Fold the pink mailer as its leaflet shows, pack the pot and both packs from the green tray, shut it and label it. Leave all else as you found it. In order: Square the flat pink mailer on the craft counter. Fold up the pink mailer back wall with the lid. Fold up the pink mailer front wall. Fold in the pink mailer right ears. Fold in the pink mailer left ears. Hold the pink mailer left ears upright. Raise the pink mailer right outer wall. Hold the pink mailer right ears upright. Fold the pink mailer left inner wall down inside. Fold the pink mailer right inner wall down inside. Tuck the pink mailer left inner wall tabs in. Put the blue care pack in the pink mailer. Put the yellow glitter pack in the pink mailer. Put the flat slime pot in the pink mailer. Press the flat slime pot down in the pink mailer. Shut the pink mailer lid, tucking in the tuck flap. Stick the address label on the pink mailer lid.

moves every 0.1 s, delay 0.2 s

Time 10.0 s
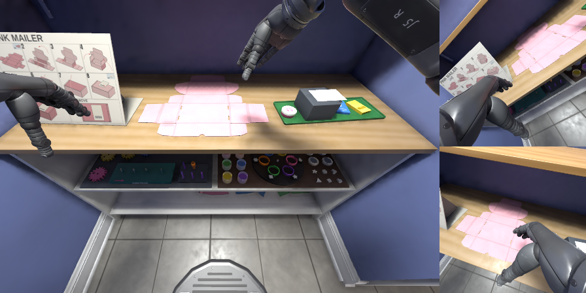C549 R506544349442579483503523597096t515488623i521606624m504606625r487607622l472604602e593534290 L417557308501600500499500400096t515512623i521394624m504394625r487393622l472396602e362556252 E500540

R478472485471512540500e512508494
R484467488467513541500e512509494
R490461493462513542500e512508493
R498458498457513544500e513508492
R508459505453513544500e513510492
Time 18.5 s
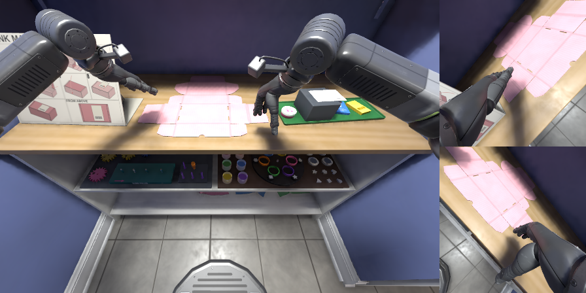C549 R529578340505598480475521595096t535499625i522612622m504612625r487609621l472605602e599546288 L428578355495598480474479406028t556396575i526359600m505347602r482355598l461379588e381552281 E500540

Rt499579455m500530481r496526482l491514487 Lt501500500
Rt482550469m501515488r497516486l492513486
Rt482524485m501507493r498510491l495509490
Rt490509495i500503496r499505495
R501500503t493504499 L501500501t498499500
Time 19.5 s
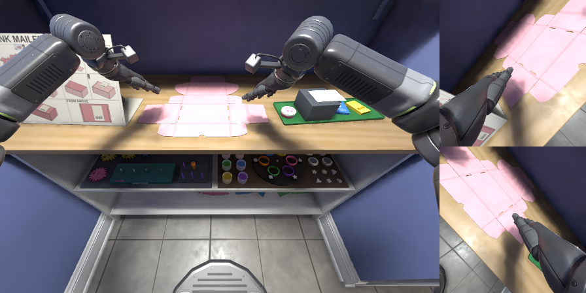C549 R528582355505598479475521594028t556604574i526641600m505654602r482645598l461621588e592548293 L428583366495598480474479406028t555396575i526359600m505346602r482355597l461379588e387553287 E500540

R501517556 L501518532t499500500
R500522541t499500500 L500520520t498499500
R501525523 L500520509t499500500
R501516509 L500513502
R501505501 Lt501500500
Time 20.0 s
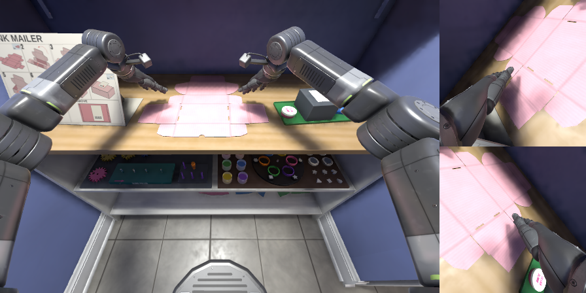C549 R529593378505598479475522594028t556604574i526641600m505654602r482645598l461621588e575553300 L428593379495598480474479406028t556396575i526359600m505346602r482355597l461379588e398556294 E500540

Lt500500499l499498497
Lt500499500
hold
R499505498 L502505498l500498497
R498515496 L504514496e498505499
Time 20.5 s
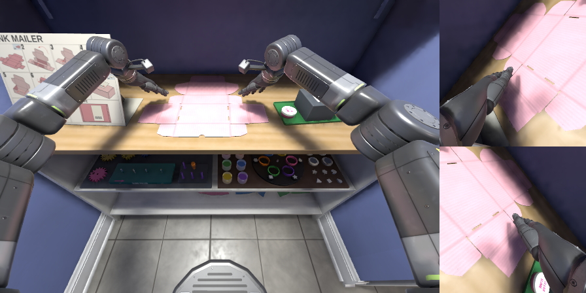C549 R529594379505598480475521595029t556604574i526641600m505654602r482645598l461621588e575554300 L428595380495598480474479406028t556396574i526359600m505346602r482355597l460379588e398557294 E500540

R497521496l500502497e501508500 L504520495
R498519496 L503519495
R497511496 L504513495
R495506492l499502497 L506505493
R496501489m500501499 L507500489
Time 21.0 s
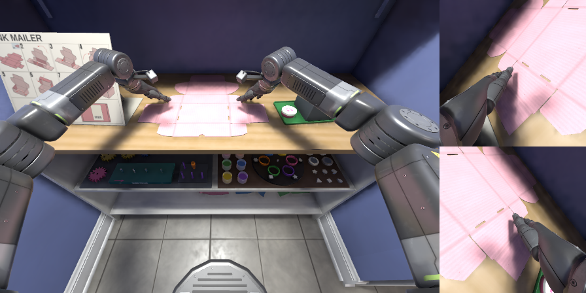C549 R527603378505598480475521595029t556604574i526641600m505654602r482645598l461621588e577557300 L429603378495598480474479406028t556396574i526359600m505346602r482355597l461379588e396560292 E500540

R500500486m500501499 L506499485
R503499482m500501499 L505499482m500501501
R504499478m500499501 L505499478
R506499474 L506499474
R507499471i501503496m500499501 L507499471
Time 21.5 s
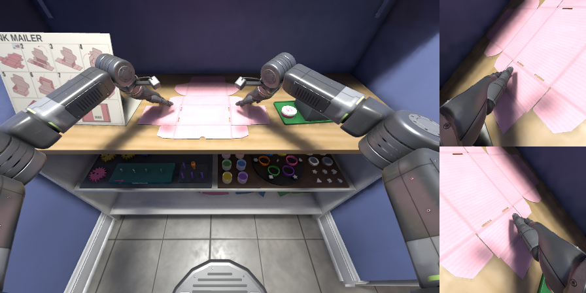C549 R527603370505598481475520595030t556604574i526641600m504656600r482645598l460621588e583558297 L432603371495598481474480405028t556396574i526359600m504346601r482355597l461379588e391561289 E500540

R508499469 L508499469499501500500
R508499468m500499501 L508499468e486499488
R509499467 L509499467m501501502
R510499466i500502497m500498501 L510499466m501502502
R510499467499500500500m500497502e521498485 L510499467m501502502
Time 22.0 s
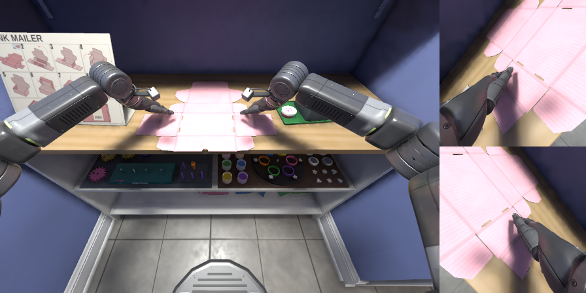C549 R531603355505598481475520595029t556604574i527641600m504655601r482645598l460621588e595559291 L436603356494598481474480406029t556396574i526359600m504346601r482355597l461379588e382562282 E500540

R510499468 L510499468m501500500
R511499470m500499501 L511500471m501501501
R512500473 L512500473
R513499476 L513499476
R514499480m500500501 L514499480m501502502
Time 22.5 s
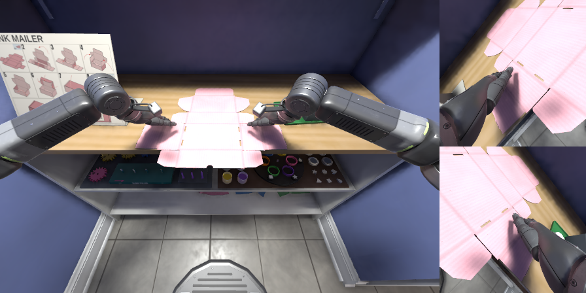C549 R536603340505598481475520595028t556604574i526641601m504653601r482645598l460621588e606559282 L441603340495598481474480406028t556396574i526359600m504346601r482355597l461379588e377563277 E500540

R511499486 L512499486m501502502
R504499492m500499502 L508499492
R501493498m500498503 L501493498
R504482504 L495482504
R506478506m501499501 L493478506m501500500
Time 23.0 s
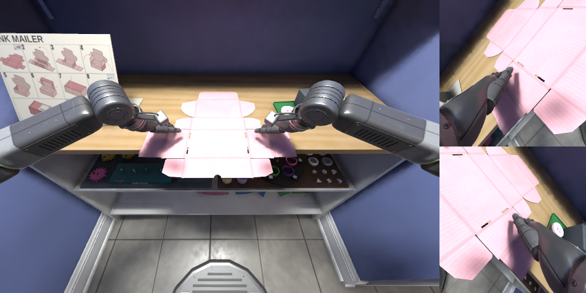C549 R540603334505598480475521595028t556604574i526641601m504653602r482645598l460621588e610559278 L445602334495598480474479406028t556396574i526359600m504348603r482355597l461379588e377563277 E500540

R504486503m500501499 Lm500499499
L499495500m499499499
Lm499499499
hold
R501499501 L501500497501501500500
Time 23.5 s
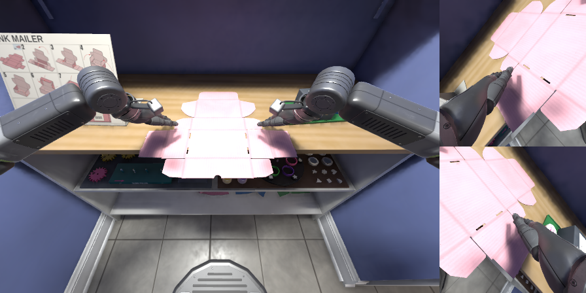C549 R542597335505598480475521595028t556604574i526641601m504654602r482645598l460621588e610557278 L444597336495598480474479406028t556396574i526359600m504347602r482355597l461379588e377561277 E500540

R507499510503496500500m500500499 L505502486503510497500e491500489
R513500520505492501500 L509504473505520494500
R517501526506490501500 L512506468507525493500
R518501527507490501500 L514507469507526492500
R518501528507489501500l500502497e502501498 L516507473507526492500
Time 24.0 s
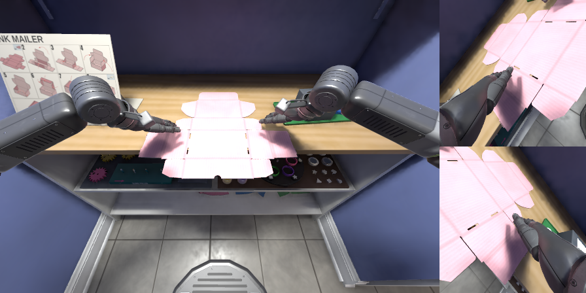C549 R546598343506599486466516593028t556604574i526641601m504653602r482645598l460621587e611558277 L447599328497599487451487414028t556396574i526359600m504347602r482355597l461379588e372562270 E500540

R517501528507489501500m500500501 L517507475507526492500
R516500528507490501500 L518507477506526492500
R514500528507490501500 L520507478506526492500
R512502528507490500500 L523508480507526492500
R510503528507490500500 L525509481507526492500
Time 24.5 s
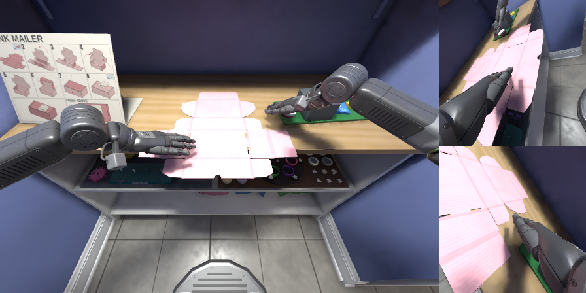C549 R555598358506600498449504586028t556604574i526641601m504654602r482645598l461621588e611559277 L456603316508600498417505445028t556396574i526359600m504347602r482355597l461379588e367566262 E500540

R507504526506491501500m500500499 L525510484507525492500e505510505
R504506525505491501500 L522512486506523493500
R501507526505491500500m500500499 L514517491504515496500
R499506525506492500500 L507520496502507498500
R499504515 L501521503507505501500
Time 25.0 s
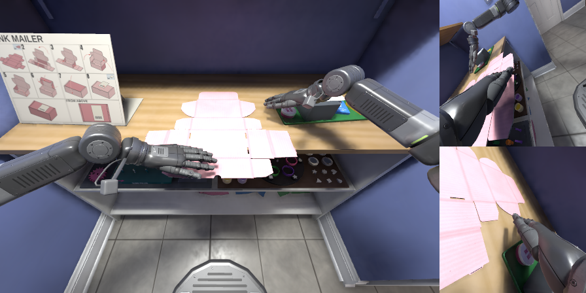C549 R558601373504600509435496576028t556604574i526641601m504653602r482645598l461621588e605563282 L468609309520598504404520483028t556396574i526359600m504347602r482355597l461379588e369572264 E500540

L498520509514507502500
L497519512518509503500
R498500500501499500500 L498518513517508503500
R484507508506495501500 L499511509511505502500
R468515516511490503500e485513510 Lr500500499
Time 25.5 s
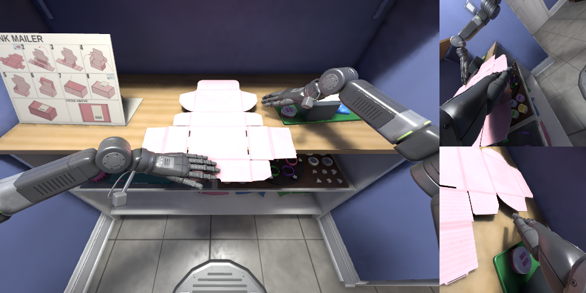C549 R557603378504599513432493573028t556604574i526641601m504653601r482645598l461621587e603564284 L468620314519596523402520500028t556396574i526359600m504346601r482355597l461379588e370577263 E500540

R459519519513487504500 Lr500501500
R458517520512487506500 L499499499500500501500
R457512519508486511500 Lr500501501
R457507518503486516500 Lm500501501
R461503516501487517500 Lr501501502
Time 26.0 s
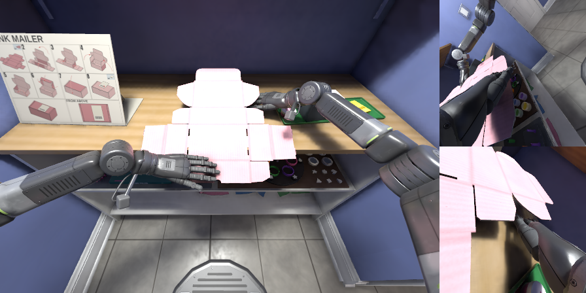C549 R538611388489595529420474554028t556604574i526641600m504653601r482645598l461621587e591574291 L468621315518595526402518502028t556396574i526359600m504346601r482355596l461379588e370577263 E500540

R464502513500488515500
R470501509500490512500 L500497498498499500500m500501501
R483500504 L501491494495497499500m500501502
R495499501501499502500 L501486493492494498500m500501501
L501483498491490497500m500500501
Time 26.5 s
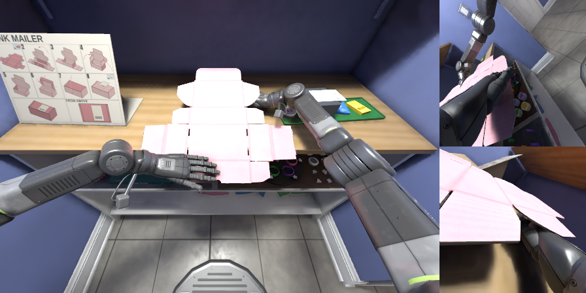C549 R520612394462589525420455540028t556604574i526641600m504653601r482645598l461622587e569576299 L468620314519596523402519500028t556396574i526359600m504347602r483355598l461379588e371576263 E500540

R502498498500500500500 L500483504492486496500m500499499r499499499
L500483507492484495500
L500484508492484495500m500499498
L501486509493484495500m500498498
L502489510494485495500
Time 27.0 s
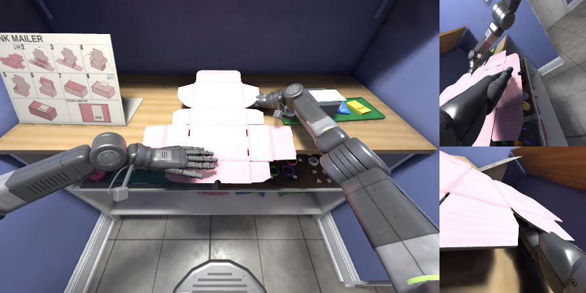C549 R520612394462589525420455540028t556604574i526641600m504653601r482645598l461622587e569576299 L468612316522597513407524474027t556396574i526359600m504348604r482355597l461379588e369574262 E500540

L502492510494484495500
L503496512495484495500m500498497e501499503
L504500513496484495500m500499498
R500499499l499502497 L504504514496485496500m500500499
L503510510497487497500m500501501
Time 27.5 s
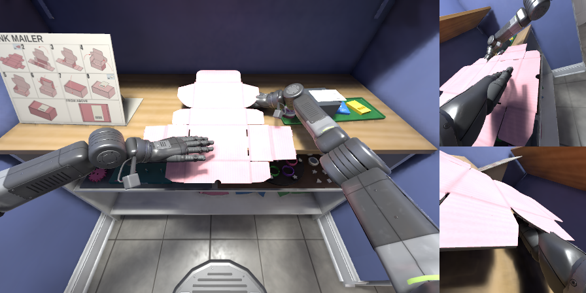C549 R520612394462589525420455540028t556604574i526641600m504653601r482645598l461622587e569576299 L469609322527596510420528447029t556396574i526359600m504345600r482355597l461379587e370574263 E500540

L502514506498492498500
L501515502499496499500l499498497
L500516500l499499498
L500518499l499499498
R500496498501498500500 L500518499m499502503r498503503l499499498
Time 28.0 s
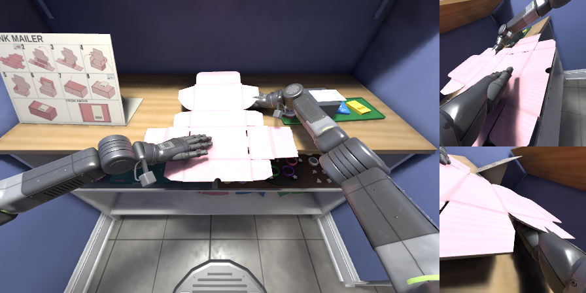C549 R520612394462589525420455540028t556604574i526641600m504653601r482645598l460622587e569576299 L470614325530595512429530436029t556396574i526359600m505345600r483353595l461377586e371578264 E500540

R499489494502493500500 Lm499503504r498504504
R499483491503489499500 Li501499498l498500499
R498481490503487498500 Li501499498m500503503r498504505l498501500
R498481488502489499500 Lm500503503l498500499
R498481483500493500500 Li501499497m500504505l498501500
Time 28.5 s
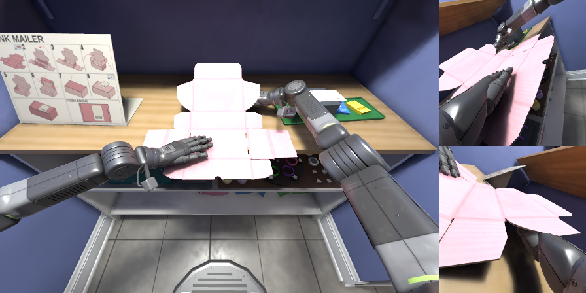C549 R520608391460589523415455527028t556604574i526641600m504653601r482645598l460622587e567573301 L470617326531594514430533437030t556396574i526357598m504344599r483352594l460376584e371580263 E500540

R500484478498496500500t499500500 Li501499497m500505506r498506507l498500498
R500484476497498500500e531506489 Li501499497m500506507l498500498
R499484473496498501500t499501500e530504488 L499508498i501500497r498507508l498499497
R498486466494498502500e532505485 Li500499496m499506507r498507508l498499497
R497489459493498502500 Li500500497m499507507r498508508l498498495
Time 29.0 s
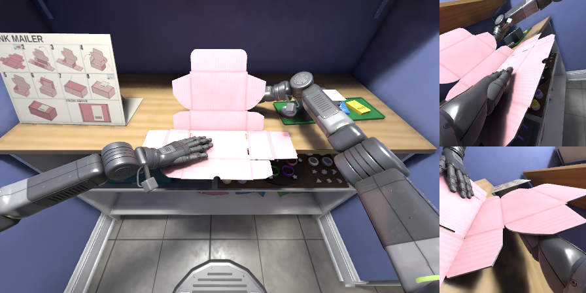C549 R519599381458589518413455521028t554604574i526641600m504653601r482645598l460622587e579575297 L470617326531594514430533437031t556396574i527356597m505345600r483353595l460376584e371580263 E500540

R496495457t502499500 Li500500499m499507508l498498495
R494505459t502499500 Li500499501m499508508r498509509l499497494
R491517463500502500500t503499500 Lr498508509l500497494
R489524471501503499500t504499500 Li500501503m499508509l501499499
R489527480504501498500 Ll501501501
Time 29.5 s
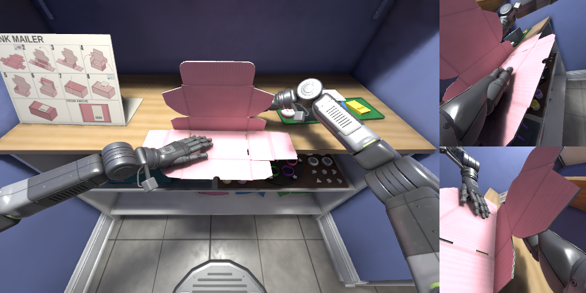C549 R516600361456589512414455524028t553605575i526641600m504653601r482645598l460622587e595581286 L470617326531594514430533437031t556396574i527355594m505345600r483353595l459374582e371580263 E500540

R491522490506499497500t505498500 Lr498510510
R495512496 Lm499509510r498510511l501501502
R500500501501499499500 Li500500499m499510510r497510511l501502502
R505487506497500501500 Li499500500r497511511
R510479517495500503500t504497502
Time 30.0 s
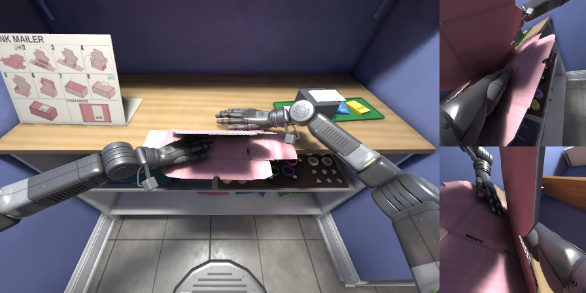C549 R513608356459590516413456522027t554605573i526641600m504653601r482645598l460622587e597585282 L470617326532594514430533437030t556396574i527356597m505345601r483354596l460376584e371580263 E500540

R513481534497498502500e480485521 Lm498509510r497510510
R512490545501497500500e469484527 Lm498509510r497510510
R508500550505500499500e463486526 Ll500501501
R504506542507502498500t502499500e467491520 Lr498511511l500500501
R502505524t498501500e481495511 Lm499509509l499500500
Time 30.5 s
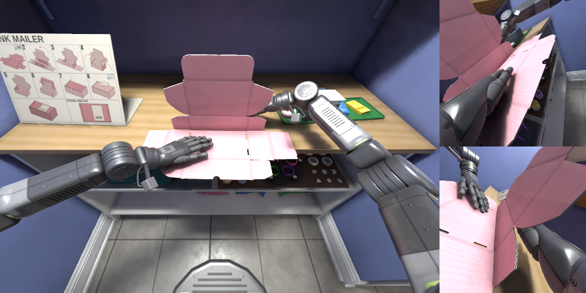C549 R518603373456589513414454522030t558602575i526641600m504653601r482645598l460622587e585579292 L470617326532594515430534437030t556396574i526356597m504346601r482354597l461377585e371580263 E500540

R501501507 Ll499500501
hold
Lm499510509
R501499500t499501499l500501499 Lr498511511
R512501509500502496500l500502498 Ll501503503
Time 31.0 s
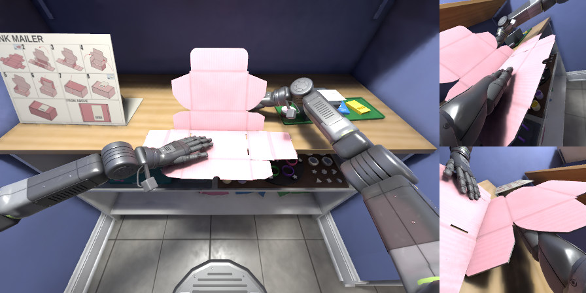C549 R519604379458589518413455521029t556603575i526641600m504653601r482645598l460622586e581578295 L470617326532594515430534437030t556396574i526356597m504346602r482355597l460377585e371580263 E500540

R526504520499504490500 Lm499510510
R533502524498505487500l500502497 Lm499511511l501502501
R534500521499504486500 Lr498511511l500499498
R532498519500503487500 Lm499510510
R529496511500503489500l499501499 L498509497r498511510l500500499
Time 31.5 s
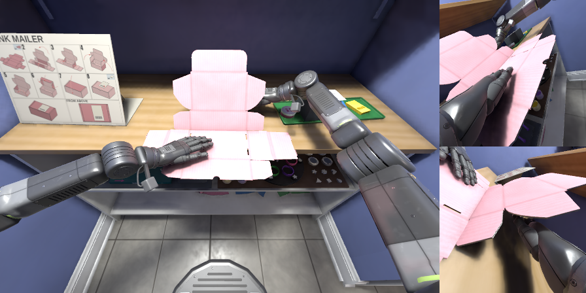C549 R531605388473595518409469527028t555604574i526641600m504653601r482645598l460623585e574569300 L470616326532594515430534438029t556396574i526356597m504347602r482355598l460378586e371580263 E500540

R521493496499504493500 L498507498l500499500
R518493485498505496500 L498504498m499509510
R516493481498505497500l500501498 L498503497
R515492481498505497500e535501484 L498502497
R514492482498505498500 L497501498
